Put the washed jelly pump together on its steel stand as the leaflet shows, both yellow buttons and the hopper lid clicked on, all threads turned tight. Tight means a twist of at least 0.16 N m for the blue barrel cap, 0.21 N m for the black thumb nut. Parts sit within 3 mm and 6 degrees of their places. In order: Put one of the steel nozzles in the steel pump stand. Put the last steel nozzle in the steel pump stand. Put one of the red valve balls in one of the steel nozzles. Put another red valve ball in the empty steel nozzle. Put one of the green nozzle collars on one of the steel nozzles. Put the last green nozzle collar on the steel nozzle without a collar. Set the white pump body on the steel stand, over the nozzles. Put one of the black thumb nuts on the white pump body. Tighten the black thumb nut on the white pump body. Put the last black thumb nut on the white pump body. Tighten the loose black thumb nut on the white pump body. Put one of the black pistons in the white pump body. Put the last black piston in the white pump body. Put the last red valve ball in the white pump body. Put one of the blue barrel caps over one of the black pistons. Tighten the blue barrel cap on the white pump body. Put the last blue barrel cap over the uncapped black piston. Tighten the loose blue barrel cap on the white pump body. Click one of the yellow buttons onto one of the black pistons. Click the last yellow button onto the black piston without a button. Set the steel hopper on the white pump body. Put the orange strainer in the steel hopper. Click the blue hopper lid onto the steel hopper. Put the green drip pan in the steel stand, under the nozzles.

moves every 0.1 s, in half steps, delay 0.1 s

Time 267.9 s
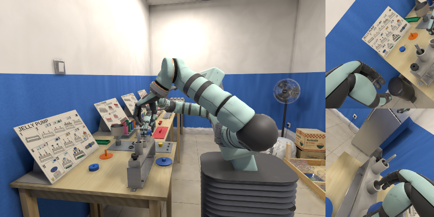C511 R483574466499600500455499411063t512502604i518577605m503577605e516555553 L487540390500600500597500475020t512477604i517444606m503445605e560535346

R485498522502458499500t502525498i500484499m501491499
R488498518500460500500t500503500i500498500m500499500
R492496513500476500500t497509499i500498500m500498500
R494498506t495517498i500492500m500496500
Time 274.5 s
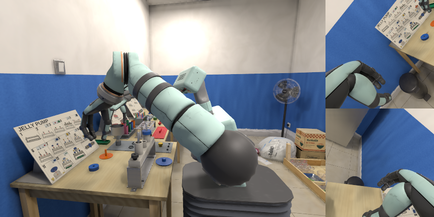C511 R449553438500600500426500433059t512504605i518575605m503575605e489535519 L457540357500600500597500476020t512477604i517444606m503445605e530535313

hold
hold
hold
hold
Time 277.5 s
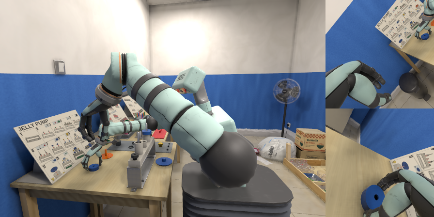C511 R410615454500600500425500434052t513508605i518571605m503573605e485576515 L457541357500600500597500476020t512477604i517444606m503445605e530535313

Rt500499500i500501500m500499500
Rt500502500i500497500m500498500
Rt500504500i500495500m500495500
hold
Rt500499500i500501500m500495500
Rt500499500i500501500m500498500
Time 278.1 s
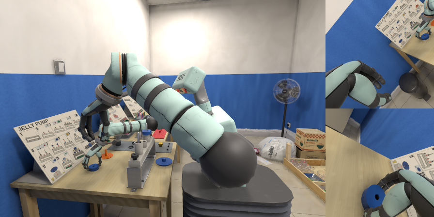C511 R410615454500600500425500434046t513509605i518568605m503568605e485576515 L457541357500600500597500476020t512477604i517444606m503445605e530535313

Rt500505500i500496500m500499500
Rt500512499i500492500m500498500
Rt501516498i500490499m500497499
Rm500496499
Rt501515498i499490499m500494499
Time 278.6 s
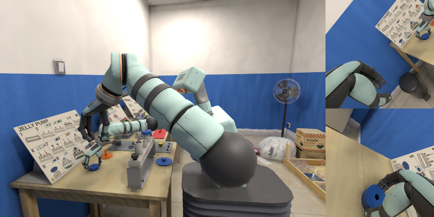C511 R410615454500600500425500434044t513511604i518567606m503567605e485576515 L457541357500600500597500476020t512477604i517444606m503445605e530535313

hold
hold
R506478501500498500500
R512456500500496500500
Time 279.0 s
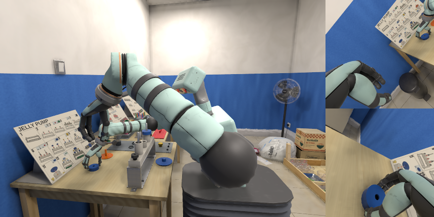C511 R410613454500600500425500434044t513511604i518567606m503567605e485575515 L456541357500600500597500476020t512477604i517444606m503445605e530535313

R526434492500492500500
R544422488500488500500
R563412480499482498500
R577406476499476498500e503454522
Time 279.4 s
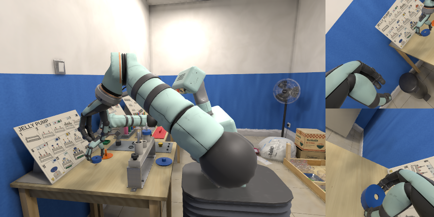C511 R419598451500600500431500427044t513511604i518567606m503566605e485568519 L457541357500600500597500476020t512477604i517444606m503445605e530535313

R583406474500474500500
R587408472499472498500
R588410471499472498500
R591414471501472497500
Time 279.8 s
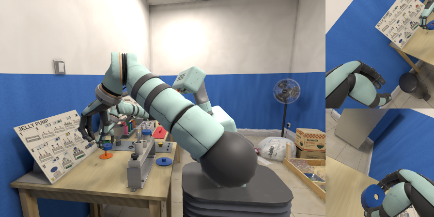C511 R437578444499600500447499415044t513511604i518567606m503566605e486557524 L457541357500600500597500476020t512477604i517444606m503445605e530535313

R593416470501470497500
R593418470499470498500
R591422471499472498500
R591426471501472497500
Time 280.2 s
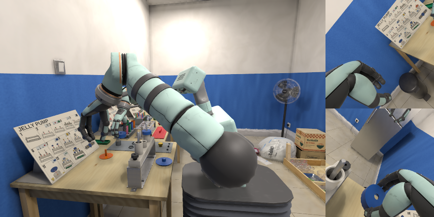C511 R456561438499600500466500406044t513511604i518567606m503566605e487547523 L457541357500600500597500476020t512477604i517444606m503445605e530535313

R588442471501472497500
R579462475499474498500
R554492484499482498500
R529516493499492498500
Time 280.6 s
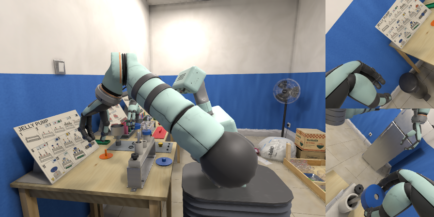C511 R472554433499600500483500401044t513511604i518567606m503566605e487541520 L457540356500600500597500476020t512477604i517444606m503445605e530535313

R513516498499496498500
hold
hold
R503496501
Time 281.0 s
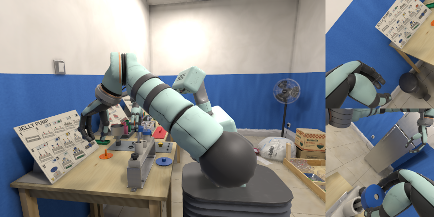C511 R473556432500600500485500401044t513511604i518567606m503566605e487543521 L456541357500600500597500476020t512477604i517444606m503445605e530535313

R503498501
R501504502500500493500
R499510503498500487500
R499516503498500489500
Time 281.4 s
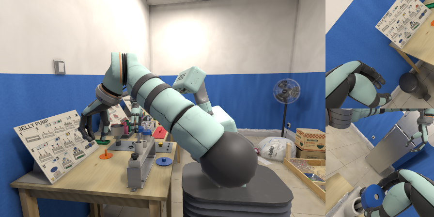C511 R473558432505600499485500401044t513511604i518567606m503566605e486544520 L457541357500600500597500476020t512477604i517444606m503445605e530535313

R501518502
R504522502
R504526502
R501534502
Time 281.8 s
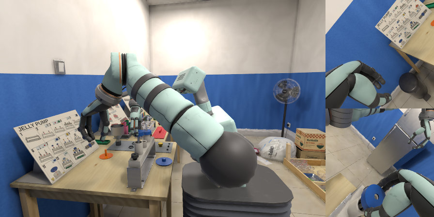C511 R473563432507600499485500401044t513511604i518567606m503566605e486548521 L457540357500600500597500476020t512477604i517444606m503445605e530535313

R503538501
R503532501
R501520502
R504508502
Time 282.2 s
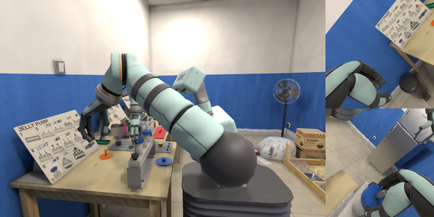C511 R473571432507600499485500401044t513511604i518567606m503566605e486553522 L456541357500600500597500476020t512477604i517444606m503445605e530535313

R504500502
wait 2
Rt500507499i500495499m500498499
Rt501500500i500500501m500499500
Rt500499500i500501500m500501500
Rt500499500i500502500m500502500
Rt500498500i500502500m500503500
Rt500498500i500503500m500503500
Rt500492500i500508500m500509500
